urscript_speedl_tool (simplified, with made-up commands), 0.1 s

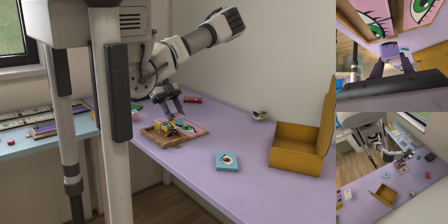R 34 418 990, 42 71 -56, 81 -2 59, 43. Base. Camera 521, 0 38 93, 100 -1 0

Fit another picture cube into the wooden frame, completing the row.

speedl(in_tool([0.028, -0.017, 0.023, 0.04, 0.00, -0.04]), a=5)
rq_move(162)
set_base([0.000, 0.000, 0.00])
